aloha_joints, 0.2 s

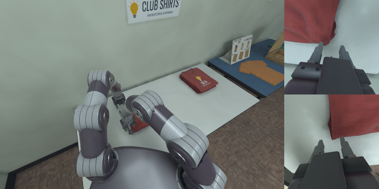R joints -53 42 26 85 0 27 17, 315 151 90, 0 0 -100, 59 -80 0, 52. L joints 10 42 28 79 0 30 -154, 489 267 89, 0 0 -100, -59 81 0, 52. Torso joints 728. Base. Camera 19 14 840, 64 9 -77, 15 -99 0
[0.177, 0.739, 0.487, 1.387, -0.002, 0.530, -2.688, 0.56, -0.930, 0.730, 0.451, 1.478, -0.004, 0.478, 0.299, 0.56, 0.728, 0.000, 0.000, 0.000]

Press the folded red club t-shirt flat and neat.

[0.168, 0.725, 0.467, 1.380, 0.000, 0.572, -2.681, 0.60, -0.917, 0.685, 0.450, 1.511, -0.004, 0.493, 0.285, 0.60, 0.728, 0.000, 0.000, 0.000]
